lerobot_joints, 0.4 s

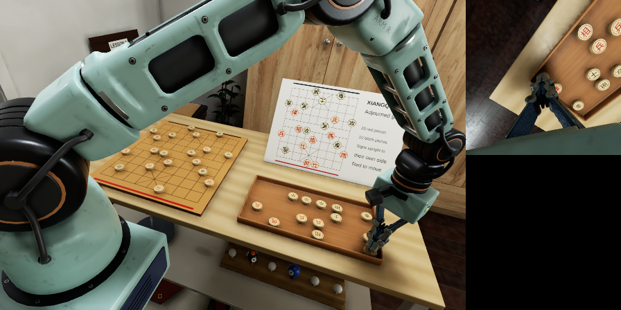R joints 50 55 -7 79 8 46 -23, 372 -479 817, 0 0 -100, 59 81 0, 0. Torso joints 364. Base. Camera -115 -260 1306, 80 23 -55, 32 -95 6
{"j1.pos": 50.3, "j2.pos": 55.1, "j3.pos": -6.6, "j4.pos": 79.5, "j5.pos": 7.6, "j6.pos": 45.9, "j7.pos": -23.3, "grip.pos": 0, "t1.pos": 363.7, "forward.pos": 0.0, "left.pos": 0.0, "turn_left.pos": 0.0}

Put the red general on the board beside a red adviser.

{"j1.pos": 50.3, "j2.pos": 56.4, "j3.pos": -6.5, "j4.pos": 79.3, "j5.pos": 7.7, "j6.pos": 44.7, "j7.pos": -23.3, "grip.pos": 0, "t1.pos": 363.7, "forward.pos": -0.1, "left.pos": -0.2, "turn_left.pos": 0.0}
